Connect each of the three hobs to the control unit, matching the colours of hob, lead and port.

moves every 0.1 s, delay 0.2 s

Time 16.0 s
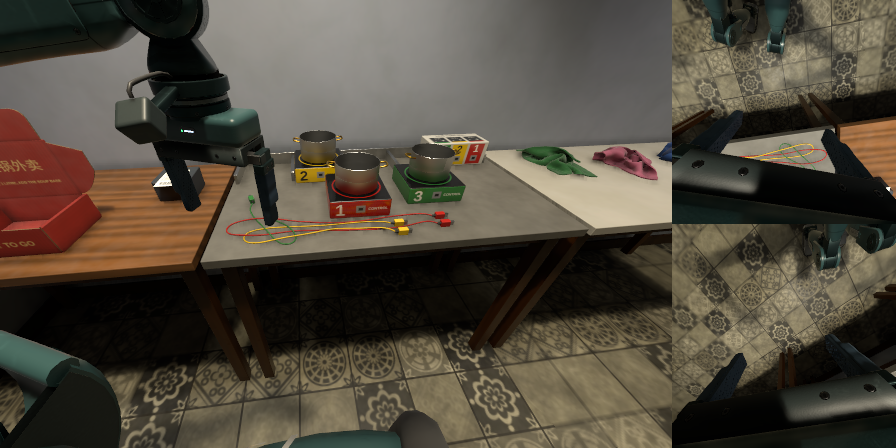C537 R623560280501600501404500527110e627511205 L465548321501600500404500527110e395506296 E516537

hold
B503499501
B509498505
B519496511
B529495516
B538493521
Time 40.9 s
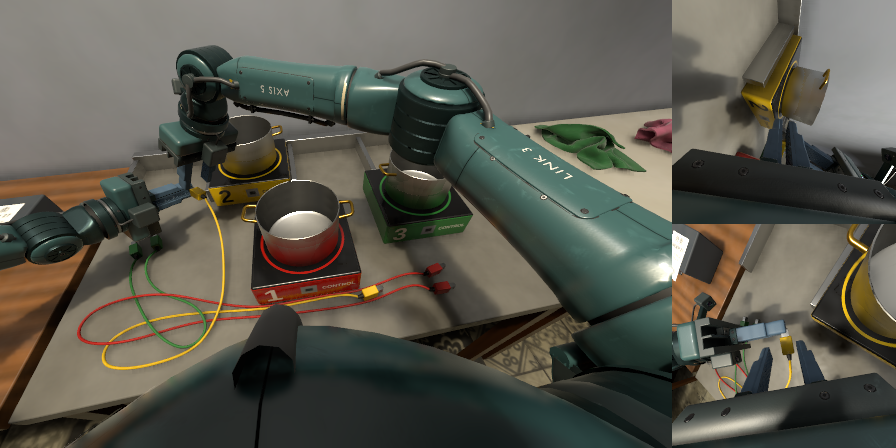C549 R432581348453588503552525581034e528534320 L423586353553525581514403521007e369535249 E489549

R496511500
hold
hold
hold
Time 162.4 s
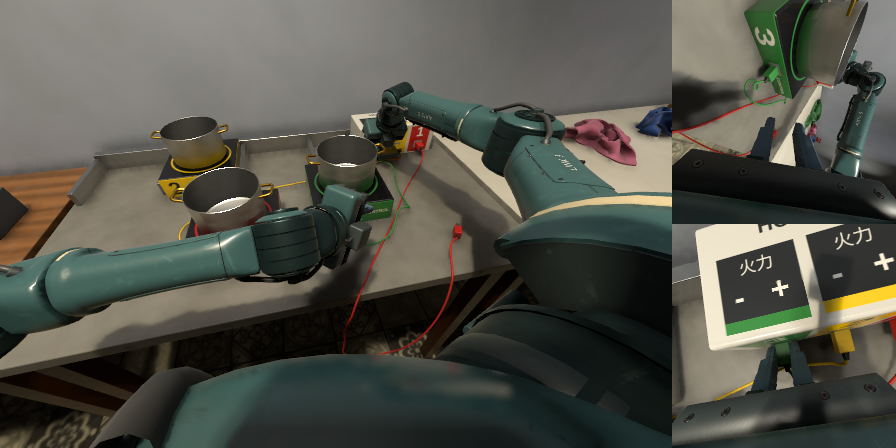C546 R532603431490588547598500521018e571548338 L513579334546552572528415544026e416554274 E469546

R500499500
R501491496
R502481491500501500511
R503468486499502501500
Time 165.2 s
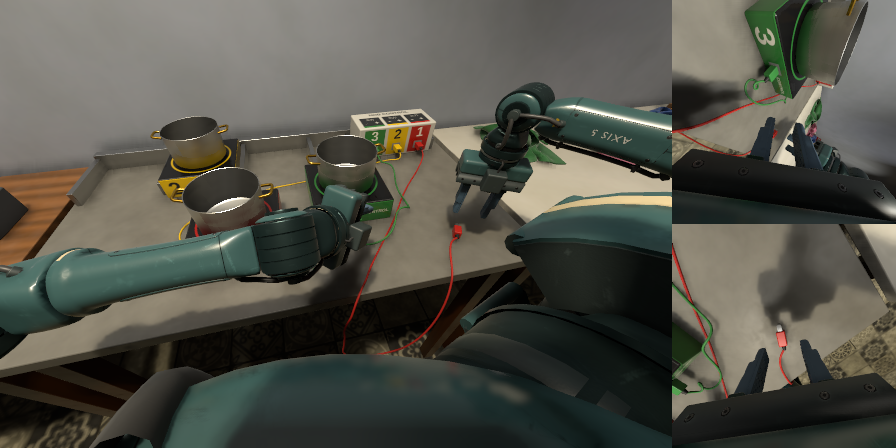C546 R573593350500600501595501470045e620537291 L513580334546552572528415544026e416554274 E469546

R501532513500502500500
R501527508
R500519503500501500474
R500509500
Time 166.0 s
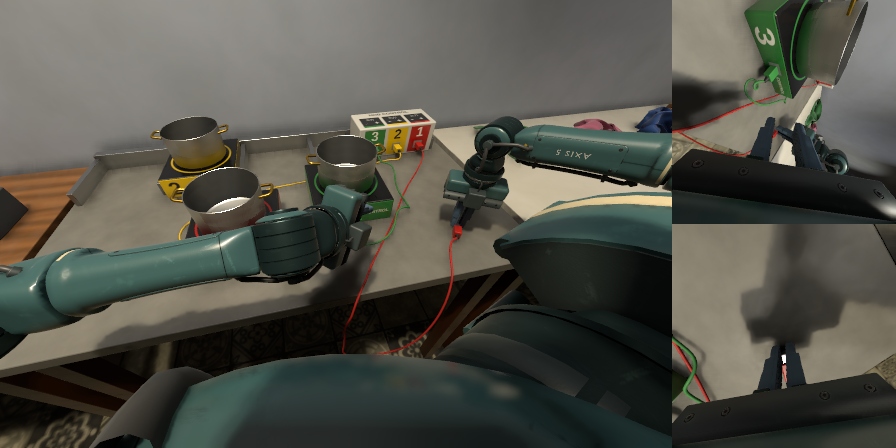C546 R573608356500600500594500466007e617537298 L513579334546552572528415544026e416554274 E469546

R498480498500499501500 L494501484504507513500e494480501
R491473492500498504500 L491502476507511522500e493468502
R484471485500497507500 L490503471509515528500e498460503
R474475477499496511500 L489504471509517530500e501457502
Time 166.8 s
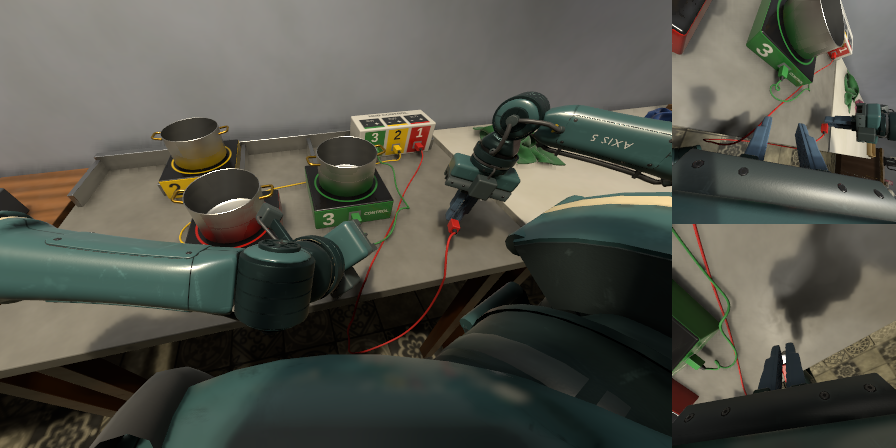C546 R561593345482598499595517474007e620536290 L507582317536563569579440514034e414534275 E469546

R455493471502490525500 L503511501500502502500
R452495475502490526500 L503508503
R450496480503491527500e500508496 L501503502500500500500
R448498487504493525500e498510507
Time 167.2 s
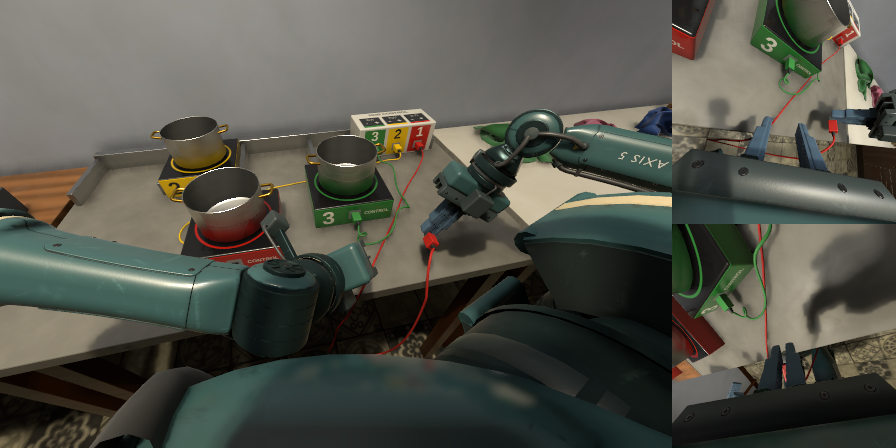C546 R542590331449586496586550488007e623538281 L507585314534565568585448508034e415531275 E469546

R448500492504494523500e495507519
R452503498504495519500e492503528
R458506502504496516500e489503532
R468508503503497511500e489502529
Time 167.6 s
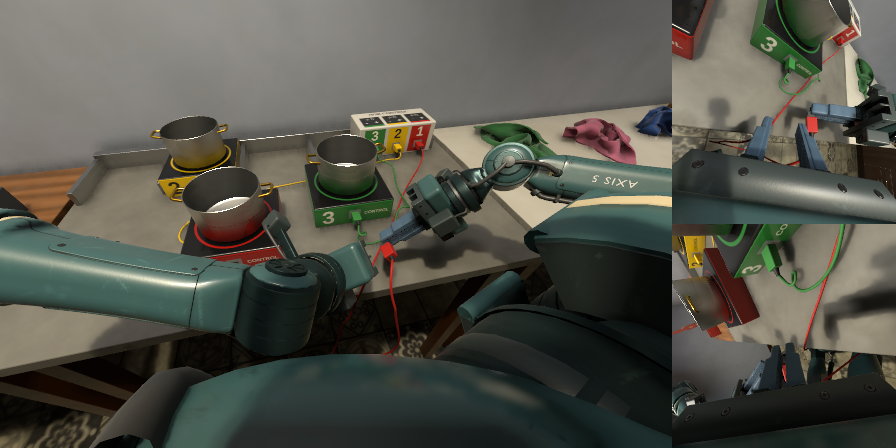C546 R521589326423564492564577500007e622541284 L507585314534565568585448508034e416532275 E469546

R480509503502499506500
R490506502501500503500
hold
hold
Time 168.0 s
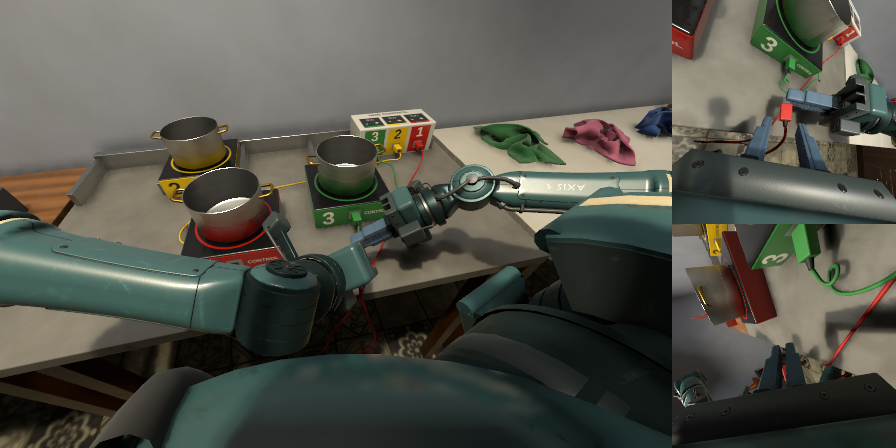C546 R509592327415553492553585505007e618542296 L507586314534565568585448508034e416532276 E469546

hold
hold
hold
hold
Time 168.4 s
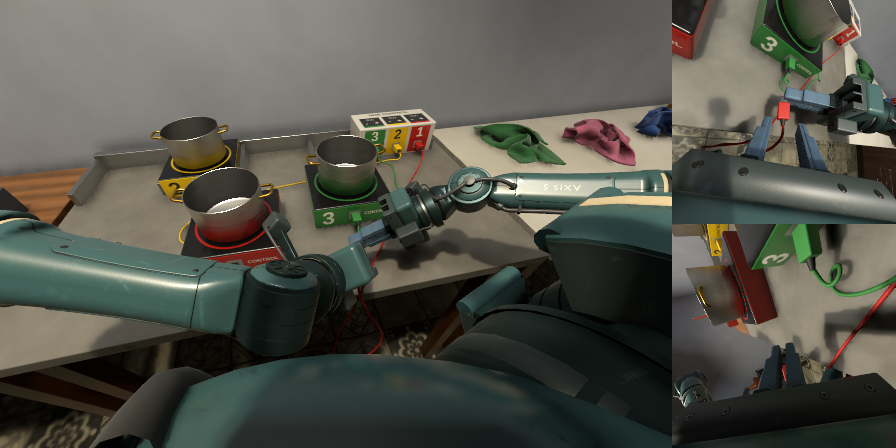C546 R508592327415552492552585505007e618542297 L507586314534565568585448508034e416532276 E469546

hold
hold
hold
hold
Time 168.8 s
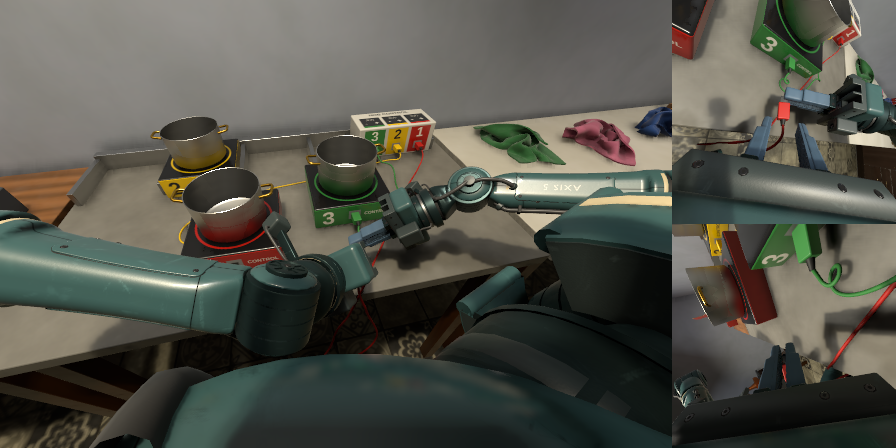C546 R508592327415552492552585505007e618542297 L507586314534565568585448508034e416532276 E469546

hold
hold
hold
hold
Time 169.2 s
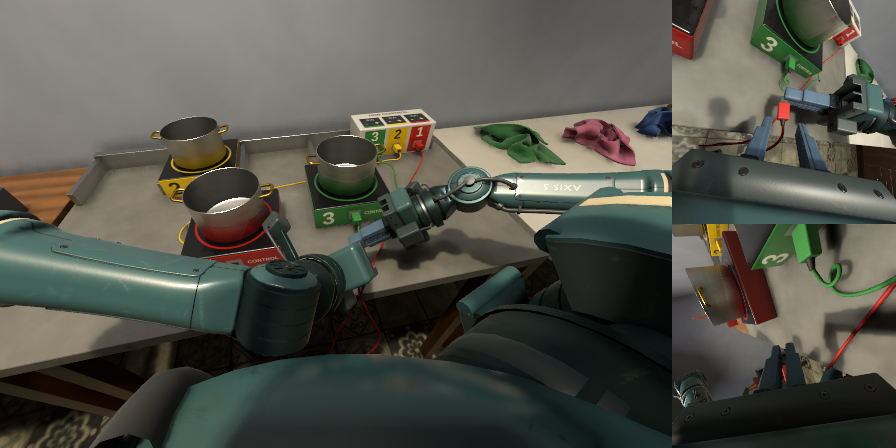C546 R508592327415552492552585505007e618542297 L507586314534565568585448508034e416532276 E469546

hold
hold
hold
hold
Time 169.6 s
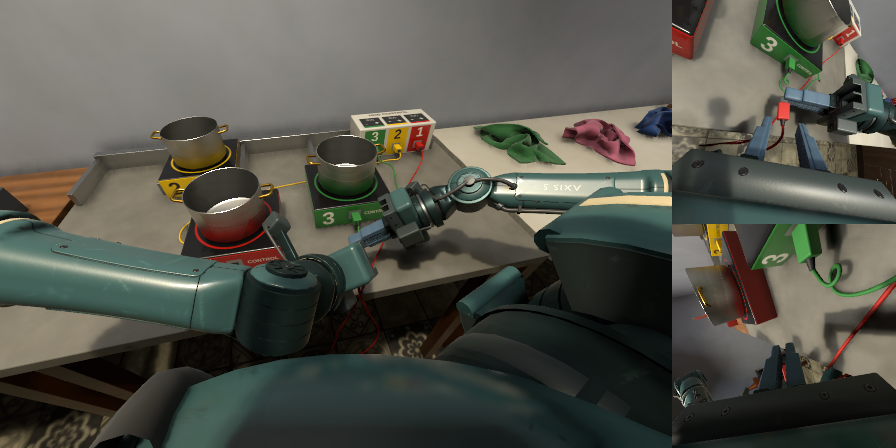C546 R508592327415552492552585505007e618542297 L507586314534565568585448508034e416532276 E469546

hold
hold
hold
hold
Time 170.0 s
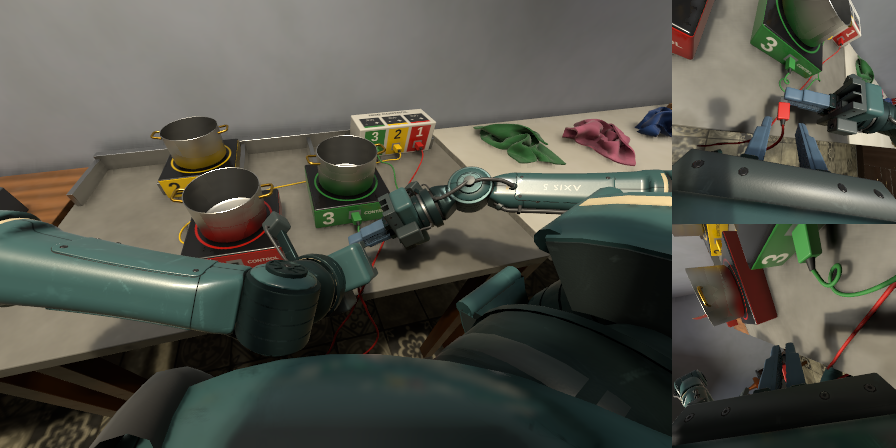C546 R508592327415552492552585505007e618542297 L507586314534565568585448508034e416532276 E469546

hold
hold
hold
hold
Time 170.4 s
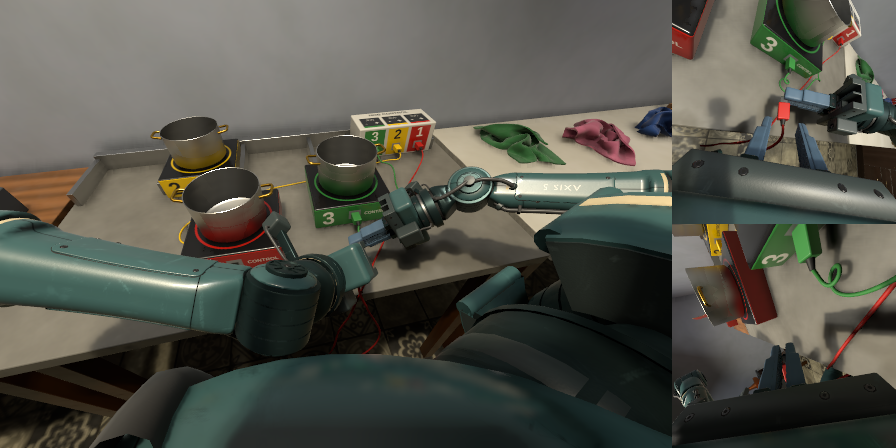C546 R508592327415552492552585505007e618542297 L507586314534565568585448508034e416532276 E469546

hold
L502503505498497500500
L503507511497495500500
L505511515497495500500
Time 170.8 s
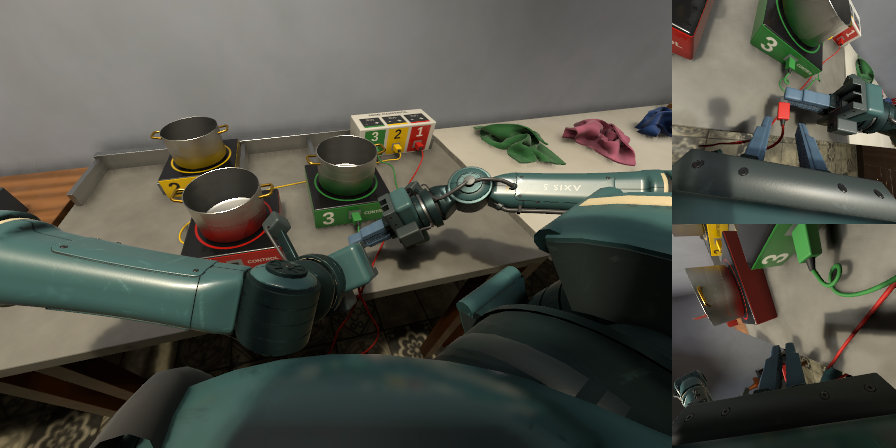C546 R508592327415552492552585505007e618542297 L507586314533565568585448509034e416532276 E469546

L505512515498496500500
L504511512e509504504
Re500500500 L504508508499499499466
L502504505
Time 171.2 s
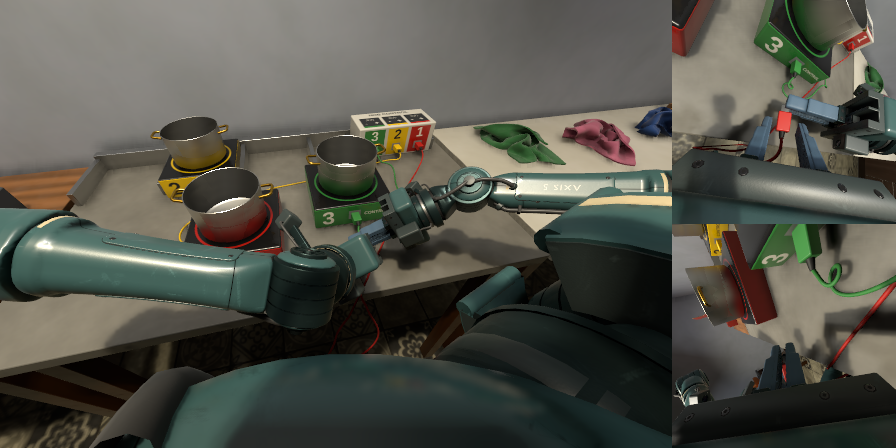C546 R508592327415552492552585505007e618542297 L508591320529568567584448517034e420535278 E469546

L501502502500500500500
hold
hold
hold
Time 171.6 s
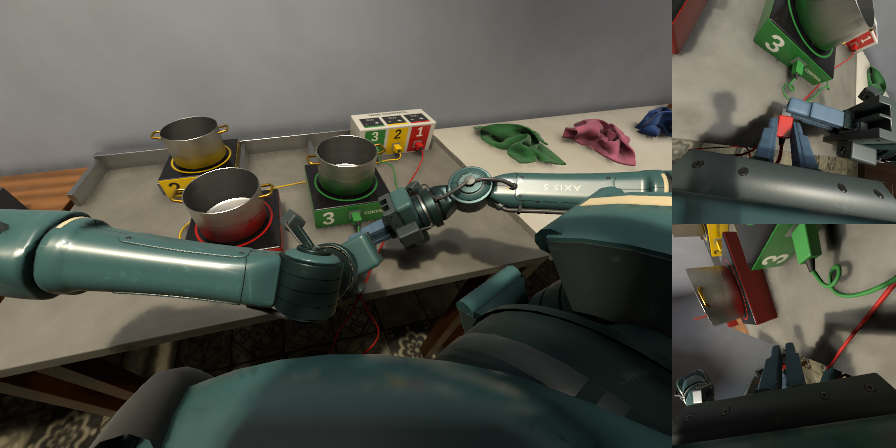C546 R508592327415552492552585505007e618542297 L509592322529568567584448517018e421536278 E469546

R499500499500500500519
hold
L500500500
hold
R502499501
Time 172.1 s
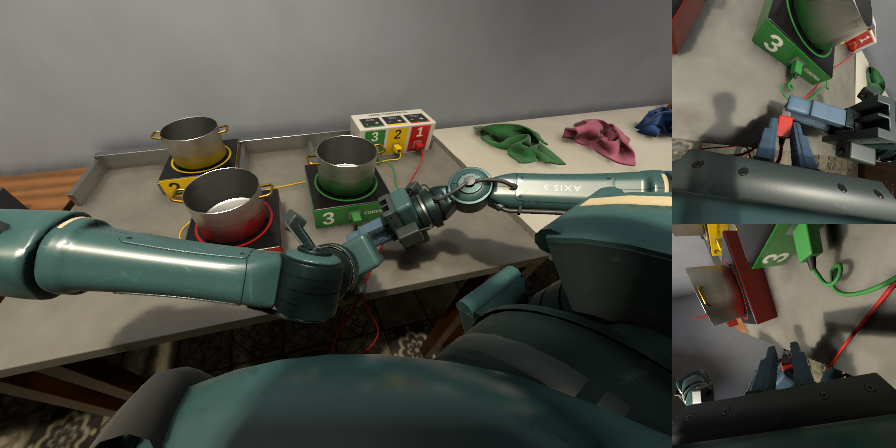C546 R508592327415552492552585505024e618542297 L509592322529568567584448517018e422536278 E469546

R509494502
R515487504 L499500499
R512476510503498500500 L496496493
R502467516508494499500 L491492489
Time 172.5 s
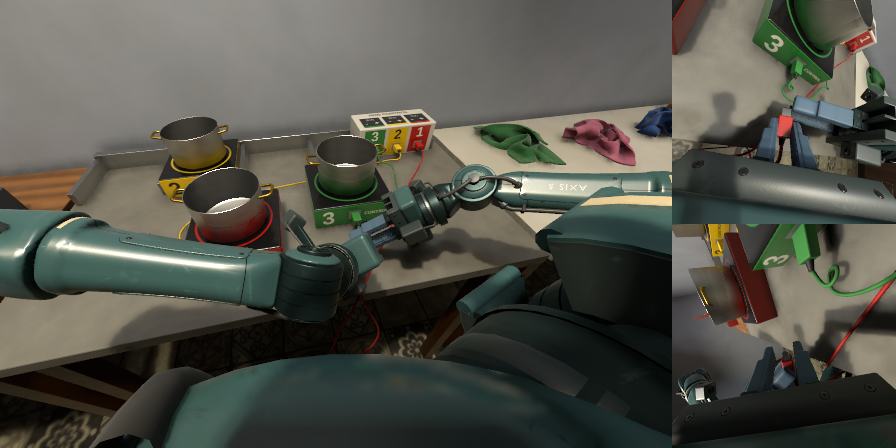C546 R511591327415552492552585505026e618542295 L509592322529568567584448517018e422536278 E469546

R486463522516489498500 L478491490
R472464526523484497500 L466493492e469489484
R462468529528479496500 L457497492500500501500e462489478
R458473530531476496500 L452500491500500502500e460491473
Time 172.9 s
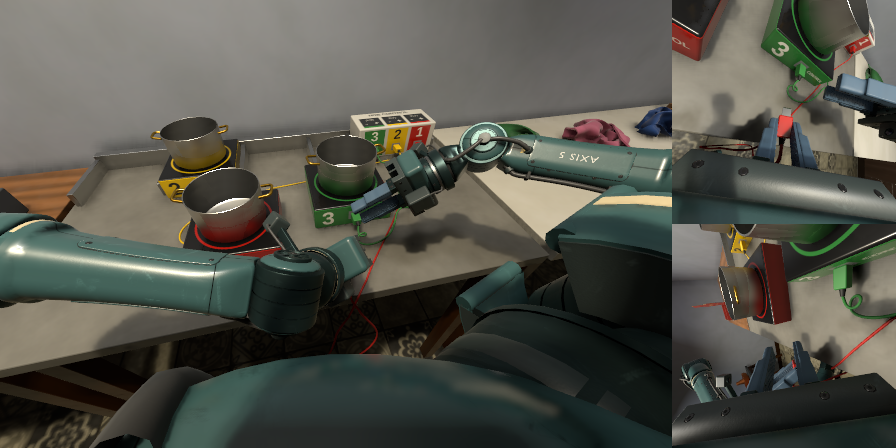C546 R509577335417556491552582525026e618542296 L503589318529568567584448517018e416535276 E469546

R458481530531475497500 L452504488499500507500e465489474
R457487532532473497500 L451506486499500513500e474484477
R456494532532472497500 L451509488499499519500e486478484
R456501531531471496500 L451510491499499523500e496475490
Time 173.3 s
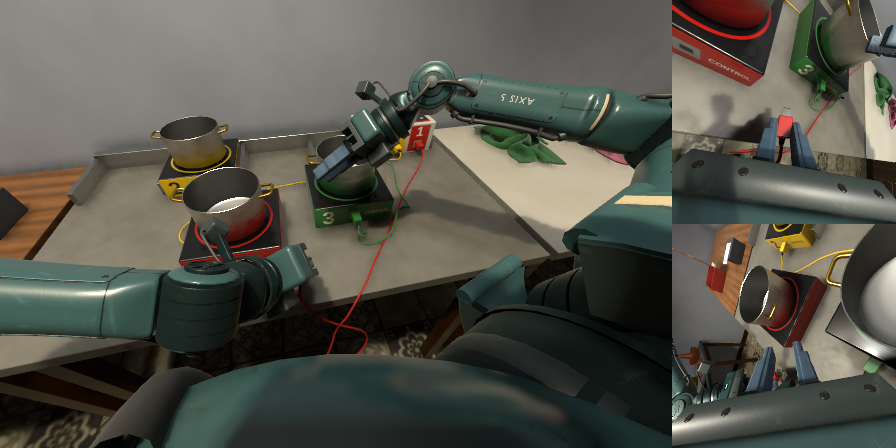C546 R492566348424564490538556574026e603535318 L483589313524570567587454517018e401530266 E469546

R457507531530470496500 L451511496497499525500e501476494
R458512532528469497500 L454513500497499523500e501483496
R458519532527469497500 L462517504497499517500e502493499
R458525531526469497500 L473519505498500512500
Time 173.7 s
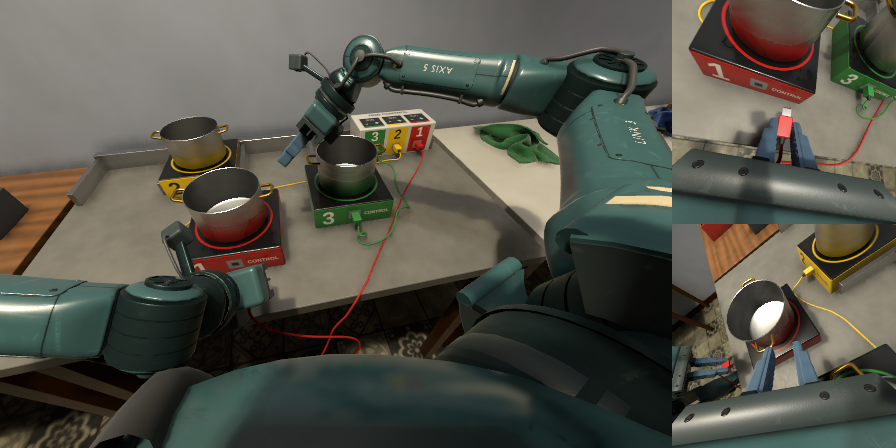C546 R473567361433573489500515599026e581530334 L462594310499576565597485519018e397521260 E469546

R460531530524471497500 L485519505499500506500
R462536528521473497500 L494518504499500502500
R469538521515480498500 L499511502
R476538514509487499500 L501504500500500500500
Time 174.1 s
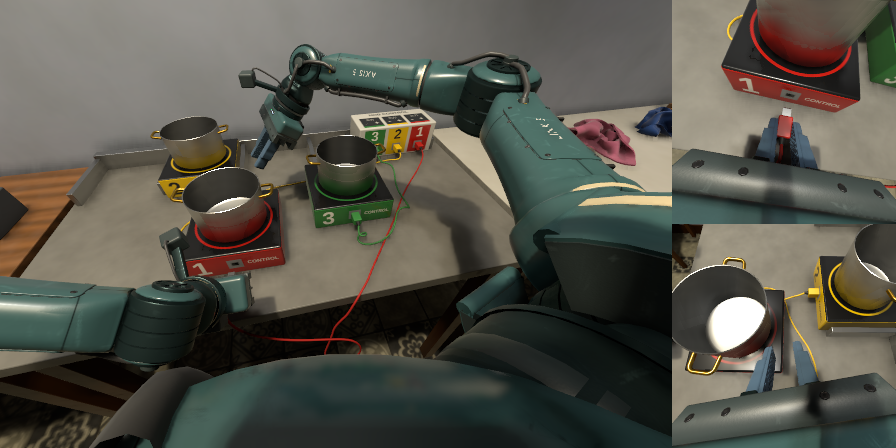C546 R455577374442580489457481588026e555533342 L452602312488577563598500520018e397520261 E469546

R484538505505494500500
R489536497502499500500
R495525492
R499512490e504499501
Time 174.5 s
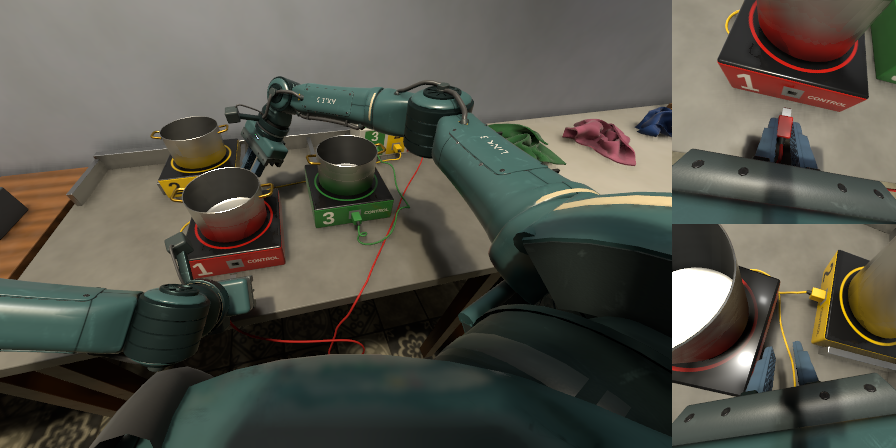C546 R446593379445582488442472576026e538541342 L452604312487577563598500520018e397523261 E469546

R501504492e506497501 L500499500
hold
hold
hold
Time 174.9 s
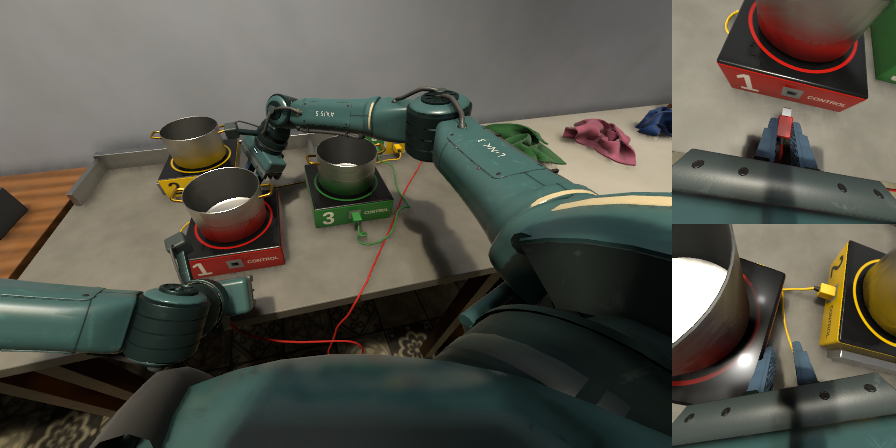C546 R445597376444582490443471577024e538542342 L452603312488577563598500520018e397522261 E469546

L500498505
L500497510
L500497512
L499498510e503496502
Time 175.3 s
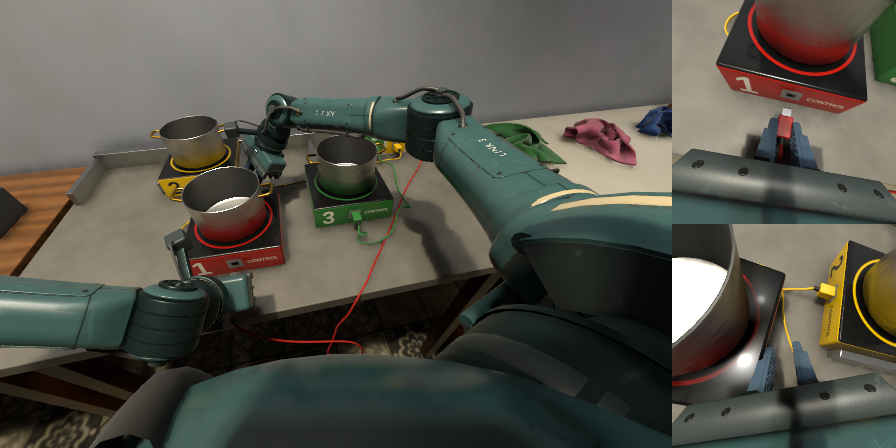C546 R445597376444582490443471577024e538542342 L452603314488577563598500520018e397522261 E469546

L499499507
L499500505
L499500505
L499500506
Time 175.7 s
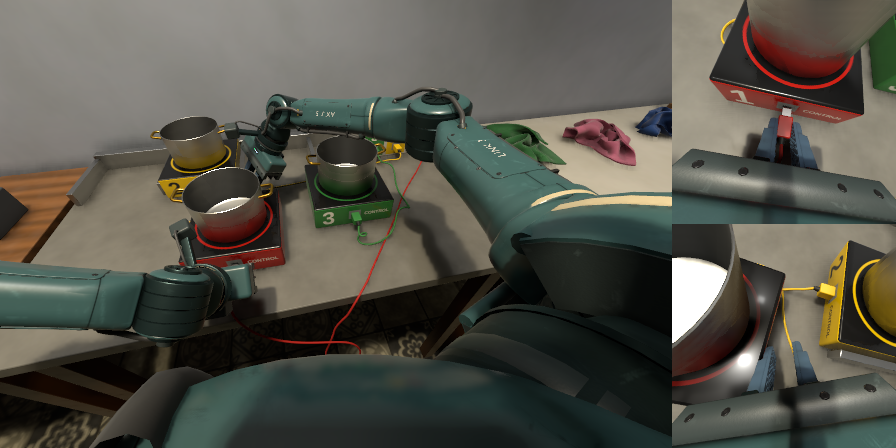C546 R445597376444582490443471577024e538542342 L452602317488577563598500520018e398521262 E469546

hold
hold
hold
L499500504
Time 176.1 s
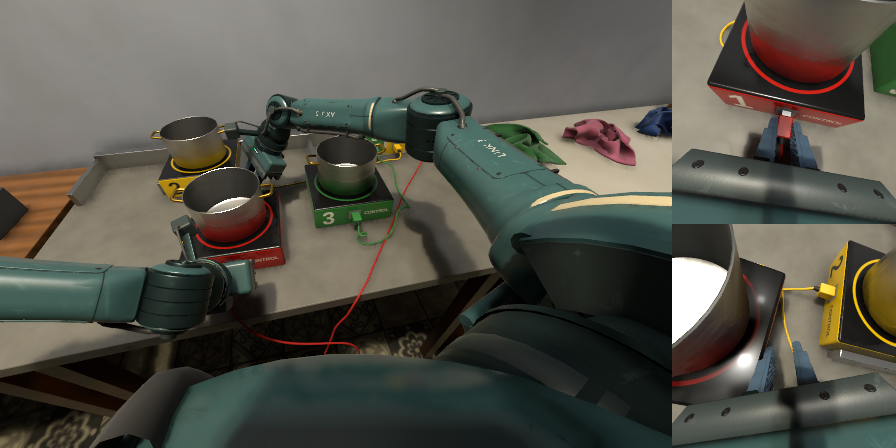C546 R445597376444582490443471577024e538542342 L451602319487577563598500520018e399522262 E469546

L499500506
L499500507
L499500509
L498500511
L498501512
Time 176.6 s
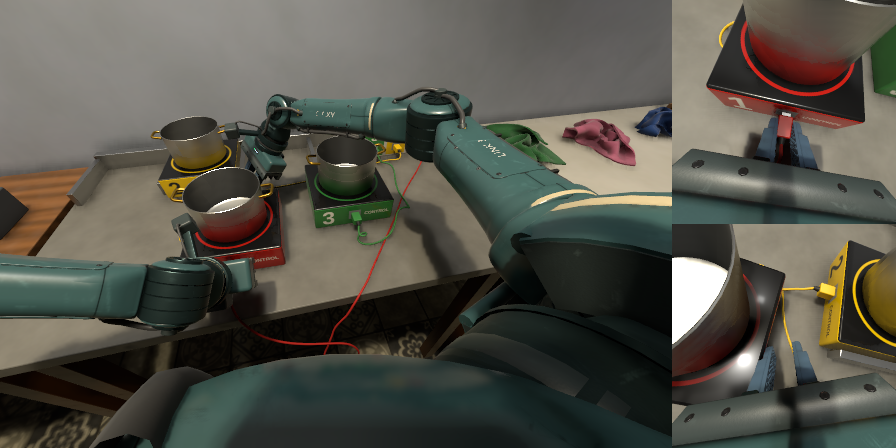C546 R445597377444582490443471577024e538542342 L451602320488577563598500520018e399522262 E469546

L498501512
L498501514
hold
L498501514
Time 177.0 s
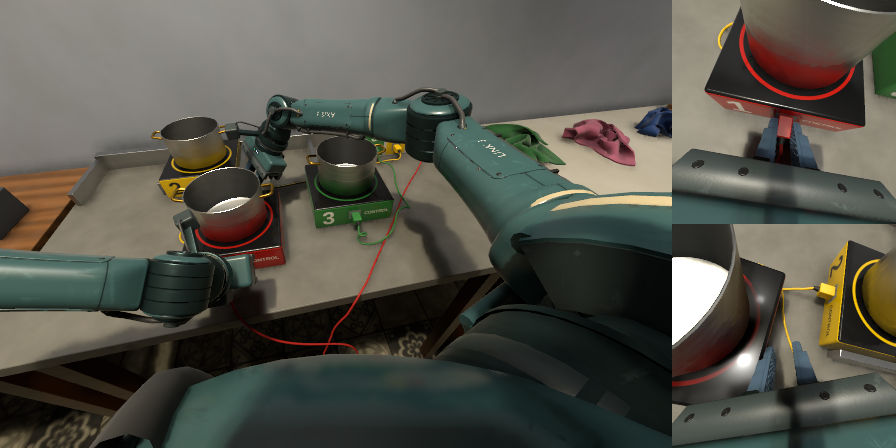C546 R445598377444582491444470577024e538543343 L451602321488578562598500519018e399522263 E469546

hold
hold
hold
L500500508
L501500503e501500501
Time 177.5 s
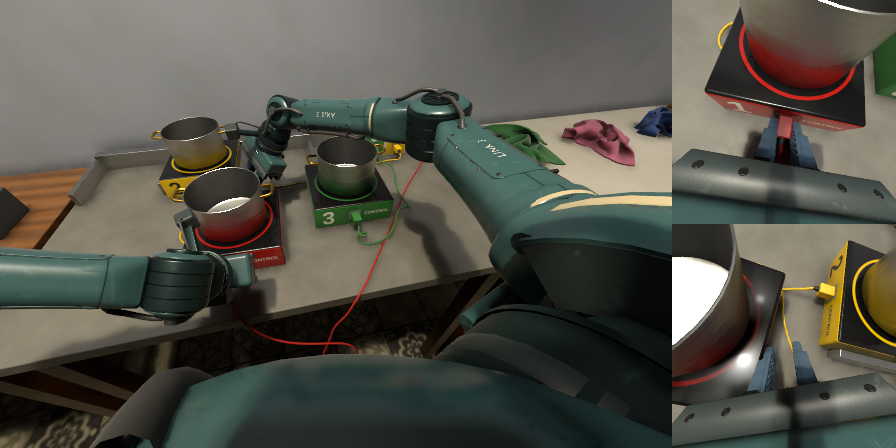C546 R445597377444582491444470577024e538543343 L451602322488578561598500519018e399521263 E469546

L501499500
L502499499
hold
hold
